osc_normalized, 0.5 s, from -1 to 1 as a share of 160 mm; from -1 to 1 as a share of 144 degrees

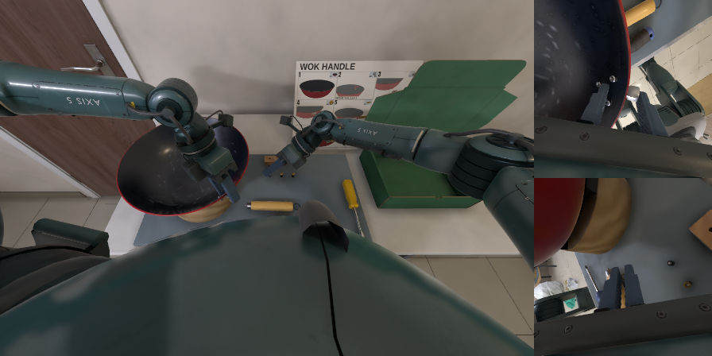R 445 85 895, -32 65 -69, 82 -17 -54, 7. L 298 148 990, -16 -30 -94, -45 -83 34, 41. Base. Head 12 55. Camera 100 15 1366, 56 12 -82, 21 -98 0

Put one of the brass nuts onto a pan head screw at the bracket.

[-0.206, 0.000, 0.150, 0.002, 0.210, -0.129, 1.00, 0.000, 0.000, 0.000, 0.000, 0.000, 0.000, 0.27, 0.000, 0.000, 0.000, 0.000, 0.000]
